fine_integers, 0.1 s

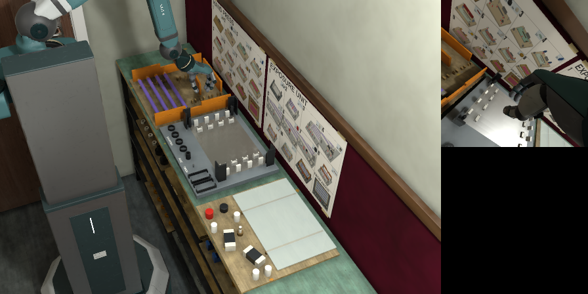R 76 -510 1059, 0 0 -100, 0 -100 0, 23, tips 15 28 125, 21 66 125, 4 66 125. Base. Camera -1392 42 2225, 67 -29 -68, -39 -92 0
7610,-50995,105863,-31383,-4,-2,2275,1520,2800,12461,2109,6571,12528,414,6579,12511,0,0,0

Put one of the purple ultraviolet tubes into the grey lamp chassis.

7506,-50967,105854,-31384,4,-6,2257,1511,2776,12465,2106,6495,12550,415,6538,12558,283,2,160
